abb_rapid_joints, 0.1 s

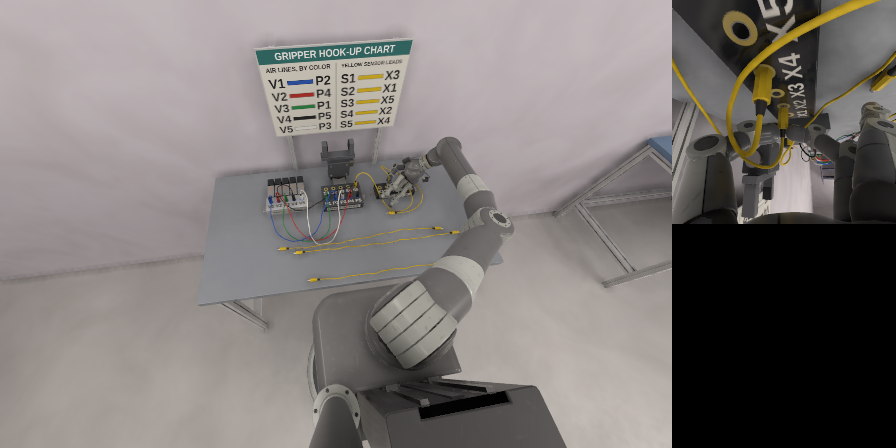R joints 62 107 90 56 148 -92 31, 696 -196 913, 16 67 -73, -96 28 4, 6, tips 0 -17 156, 30 107 171, 0 12 159, -30 100 173. Torso joints 910. Base. Camera 6 147 1763, 51 -8 -86, -15 -99 0
MoveAbsJ [62.1,106.6,90.0,56.0,147.7,-92.2,30.6], vmax, fine, tool0;
g_MoveTo 6.1;
Set_thumb [0.0,-17.1,156.4];
Set_index [30.3,107.0,170.9];
Set_middle [0.0,12.4,158.9];
Set_ring [-30.3,100.3,173.5];
Set_torso [909.9];
Set_base [0.0,0.0,0.0];

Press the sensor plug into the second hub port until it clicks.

MoveAbsJ [61.5,107.3,89.7,54.8,147.4,-92.1,29.6], vmax, fine, tool0;
g_MoveTo 0.0;
Set_thumb [0.0,-5.1,150.4];
Set_index [30.3,106.0,170.9];
Set_middle [0.0,-6.6,147.9];
Set_ring [-30.3,95.0,176.3];
Set_base [-0.2,0.0,0.0];
